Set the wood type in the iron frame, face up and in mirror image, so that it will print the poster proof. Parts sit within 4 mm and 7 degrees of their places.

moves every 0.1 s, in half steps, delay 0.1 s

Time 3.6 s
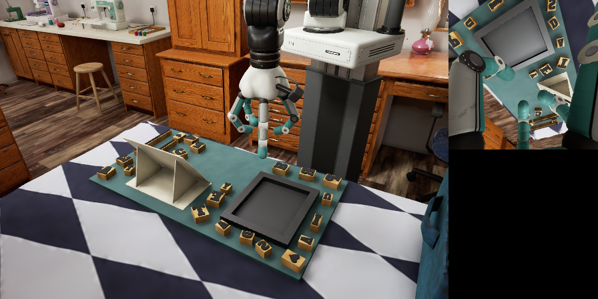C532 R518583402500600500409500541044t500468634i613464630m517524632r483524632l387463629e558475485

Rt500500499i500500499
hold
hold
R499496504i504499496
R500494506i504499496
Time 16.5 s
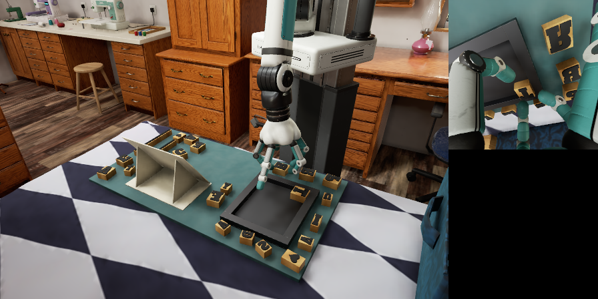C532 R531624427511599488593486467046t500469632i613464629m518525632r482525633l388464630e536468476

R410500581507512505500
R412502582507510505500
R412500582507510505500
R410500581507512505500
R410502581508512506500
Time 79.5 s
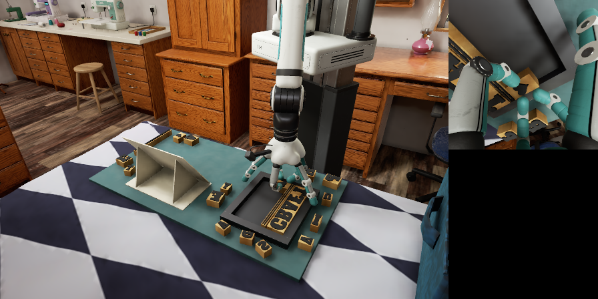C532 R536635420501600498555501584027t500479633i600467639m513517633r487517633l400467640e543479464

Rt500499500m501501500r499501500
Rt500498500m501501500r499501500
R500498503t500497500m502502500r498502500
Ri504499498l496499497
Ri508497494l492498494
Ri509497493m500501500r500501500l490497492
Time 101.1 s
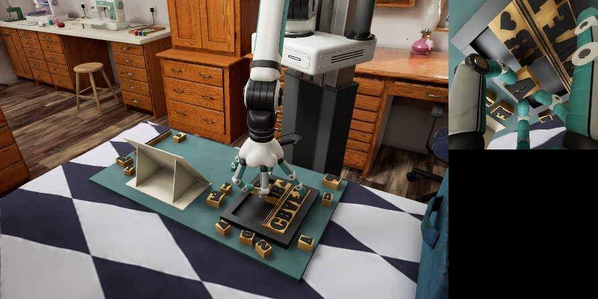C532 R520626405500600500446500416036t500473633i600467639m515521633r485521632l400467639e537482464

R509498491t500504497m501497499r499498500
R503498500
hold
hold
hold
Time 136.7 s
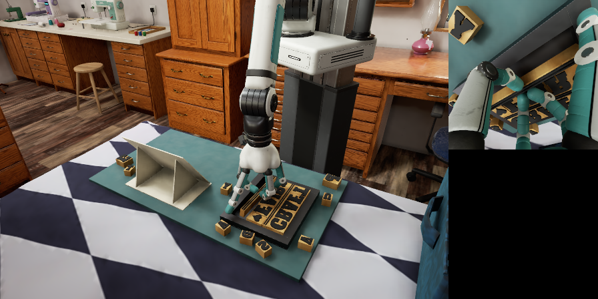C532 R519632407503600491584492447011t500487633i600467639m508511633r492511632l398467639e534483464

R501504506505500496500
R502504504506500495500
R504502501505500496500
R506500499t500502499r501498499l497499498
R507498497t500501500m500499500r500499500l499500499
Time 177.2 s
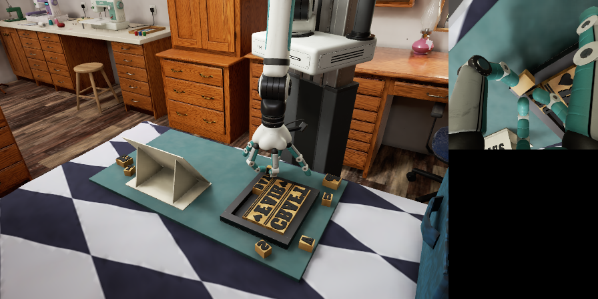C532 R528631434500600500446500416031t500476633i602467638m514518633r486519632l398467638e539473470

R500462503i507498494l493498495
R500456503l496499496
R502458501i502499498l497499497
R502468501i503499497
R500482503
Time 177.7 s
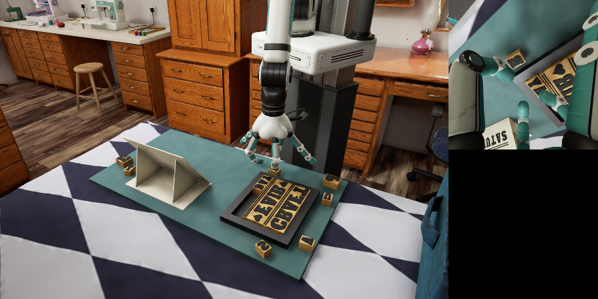C532 R528622434500600500446499416048t500468633i610464632m519526633r481526633l389464630e541467476

R500492503
hold
hold
R504504505500502500500t500503500m498497500r502498500
R505512511498504499500t500504500m497496500r502496500
R510524520498510496500r502496500
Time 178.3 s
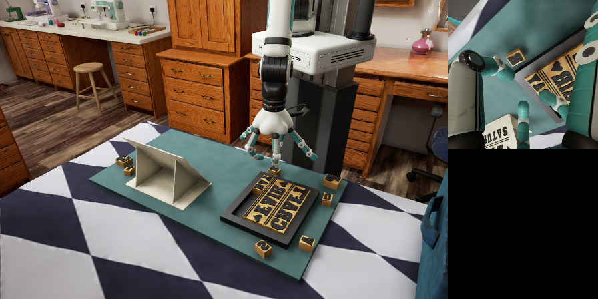C532 R529620434500600500445500416047t500469633i611464631m519526633r482526633l387463629e541466477

R516532526496514495500m497496500r503495500
R515526520496512495500t500501500m498497500
R510516514497508498500t500504500
R504506508t500504499i501500499m499499499r501499499l501500501
Rt500501500i502499498m499499500l499500500
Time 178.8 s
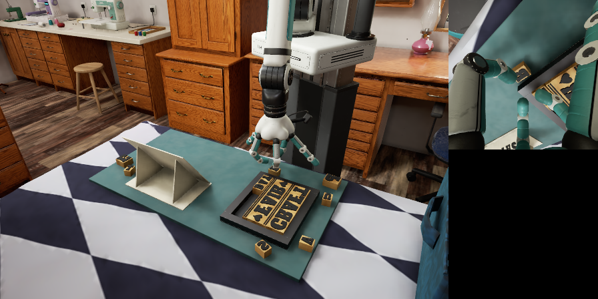C532 R532627438503600497438500422035t500473633i611464631m515521633r485520633l387463629e540469474

Rt500501500
hold
hold
R500504503
R500512503500498500500
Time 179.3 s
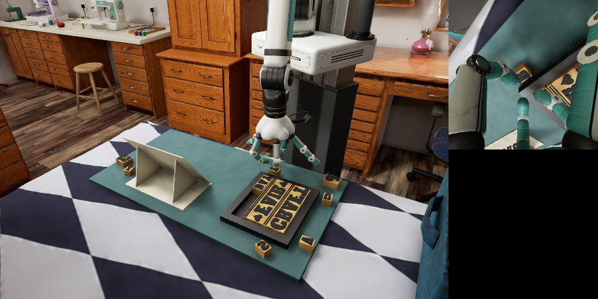C532 R532627438503600497438499422032t500476632i613463629m514520633r486519632l388464630e540469474

R502528501500496500500
R502538501500496500500
R502532501
R500518503t500501500m499498500r501499500
R500508503t500505500m497495500r503496500
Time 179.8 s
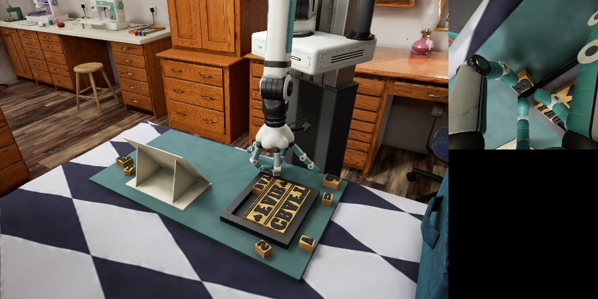C532 R532634438503600497439500421032t500476632i613463629m514520633r486519632l388464630e539474469

Rt500508500m495493500r505494500
R499500502t500510500m497496500r506492500
Rt500504500m497496500r503496500
Rt500501498i499500501m499498498r500498498l499500499
Rt500501497i497501503m499497496l502500502
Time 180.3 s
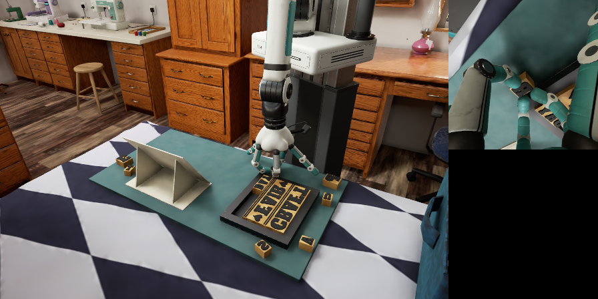C532 R532635438503600497439500421021t500482634i613463629m511516634r490516634l388464630e538475469

R500500503i495502504m499497497l504501503
R500494503i495502505l504501503
R500484503t500502499i496501503l503501503
R500466500i494502504m500497499l505502504
R496454495
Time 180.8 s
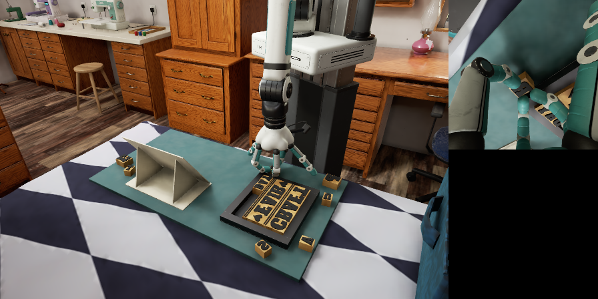C532 R532634438503600497439500421021t500481632i607465634m510515633r489515632l393465634e539473471

R484454474500498500500i495502504
R470464452500494500500
R455478429500494500500i497501502l503501502
R446492414500494500500
R447504413500492500500
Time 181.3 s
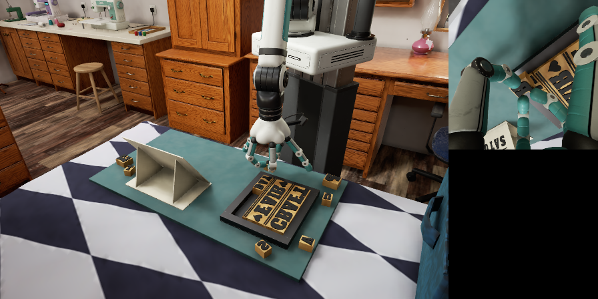C532 R526625428503600497442500419021t500481632i601467639m510515633r489515632l397467638e538471473

R453510425500492500500
R469508451
R484504474
hold
R500498500
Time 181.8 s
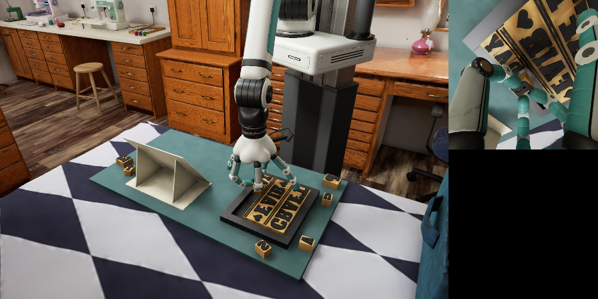C532 R516627411504600498446500416021t500481632i599468639m510515633r489515632l399467639e533480467

hold
hold
Rm501497499r499498499l501500500
R500498503503500500500
R499502502507500497500
R499506502508500496500
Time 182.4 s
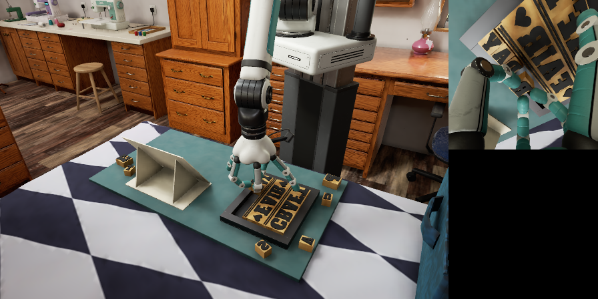C532 R516627411504600498445501416022t500480633i599468639m511515633r489515632l401468639e533480467

R499512502505500496500
R500514503
R504510505501500498500
R507502505
R506498502
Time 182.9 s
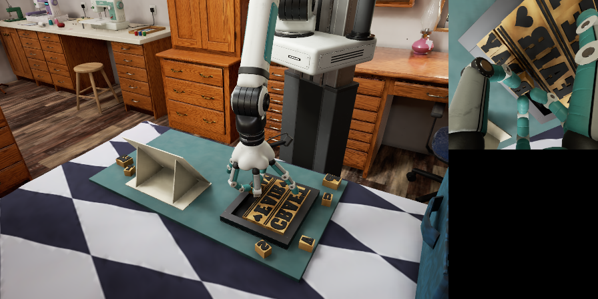C532 R516630411506600503446506416022t500480633i599468639m511515633r489515632l400468639e532484464

R505498503
R504502505
R502504504
R500508503
R500512503m500498499r500499500
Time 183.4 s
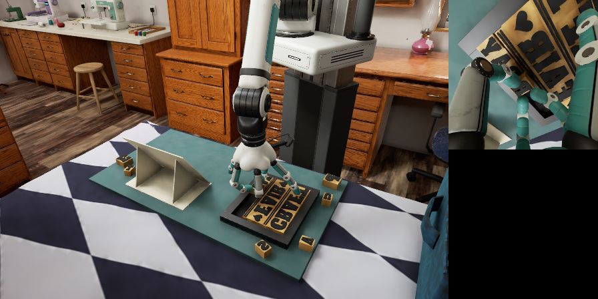C532 R516631411506600503446506416022t500480633i599468639m511515633r488515632l400468639e532484464

R500512503t500501500m500499500
R500508503t500499500m500501500r500501500
Rm501501500r499501500
R500500503t500498500
Rt500498500m501501500r499501500
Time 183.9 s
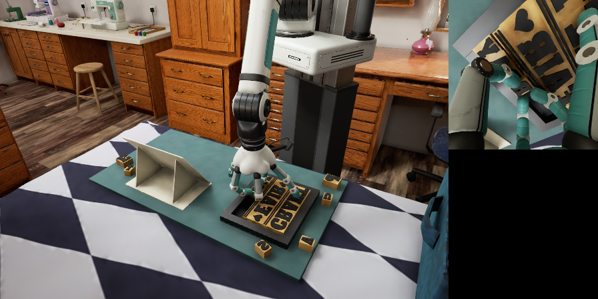C532 R516634411507600503446506416023t500480633i600468639m511515633r488515632l400468639e532486463

Rt500497500m502502500r499502500
Rt500497500
Rm502503501r499501500
Rt500498501i499500501m502503501
Rm503503501
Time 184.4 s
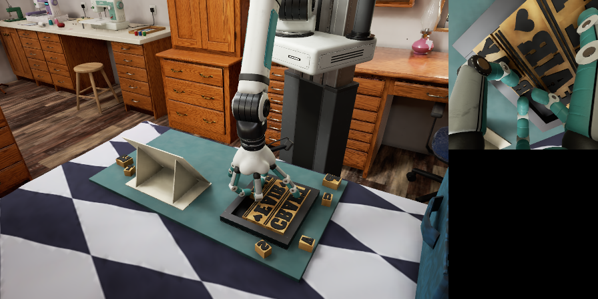C532 R516634412507600503446506416028t500476632i600467639m512517632r487517632l400468639e531486463

R502494501m504503501r499501500
R502488501t500498500i498501501m504503501
R504476501500498503500t500499500m504503501
R509466501499492502500i505499497m502502500r500501500l495498497
R527464500497472500500t500501500i510497493m499500500r500501500l492497494
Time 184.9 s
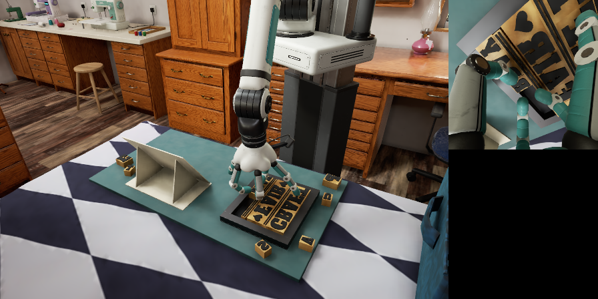C532 R517629411506600503448505415034t500475633i599468640m516521633r486518632l400467639e533483465

R551472497497446500500i510496492l491497493
R573480493494424501500i508497493l492498493
R586486493494410501500i506498495r500501500l494498495
R590490491494404501500
R592496492496404502500i502499498
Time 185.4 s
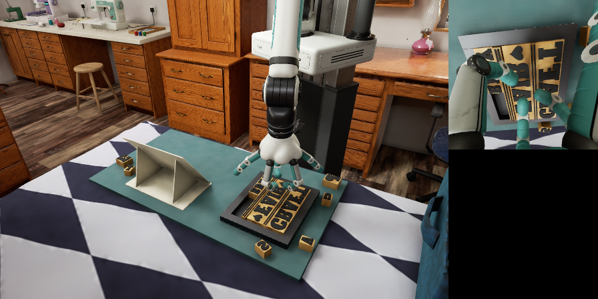C532 R534625409503600502505502400033t500476633i612464630m515520633r486519632l389464630e542478465

R592500492496404502500l499500499
R592504492496404502500
R586508493497408500500
R579508493497416500500
R558506495497440500500
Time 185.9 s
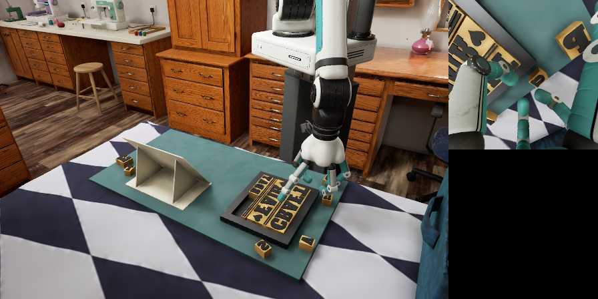C532 R557626406500600501580500440033t500476633i612463629m515520633r486520632l387464629e556478463

R533504499499466502500
R513500502500484500500
hold
hold
hold
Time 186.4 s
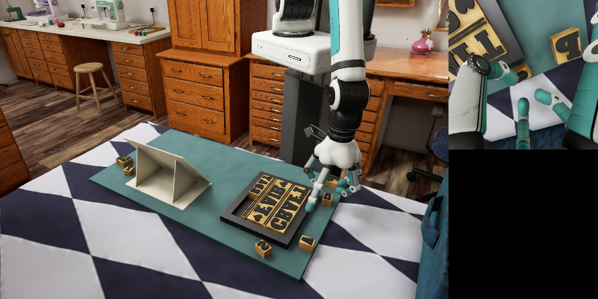C532 R564627406500600500592500460033t500476633i612463629m515520633r486520632l387464629e561480463

R500504500500502500500
R500514500500504500500
R499528502500506500500
R499538502500506500500
R500532500
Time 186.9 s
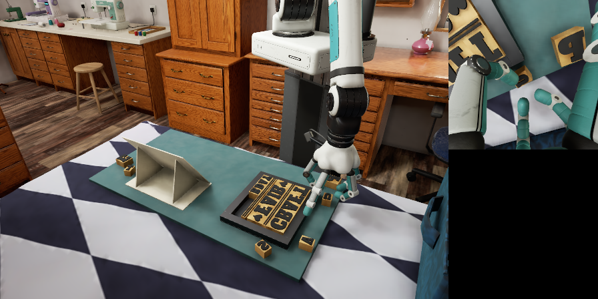C532 R564633405500600500590500457033t500476633i612463629m515520633r486520632l387464629e561484460

R500520503t500502499m499498499r501499500
R500508503t500505499m497495499r503496500
Rt500509500m495493500r505493500
hold
Rt500501499i498501502m498498499r501498499l501500502
